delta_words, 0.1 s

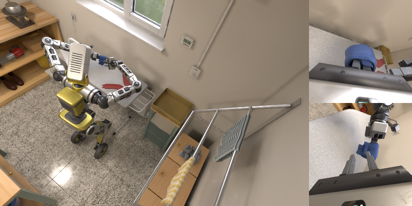R -280 1161 1259, -67 54 50, -21 -79 58, 33. L -318 1196 1363, 86 44 27, 50 -58 -65, 4. Base. Camera 2195, 14 80 58, 98 -18 0

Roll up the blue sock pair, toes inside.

R right 0 L left 5 away 18 tipaway 1 ccw 2 tipleft 1 close 4 B500500500
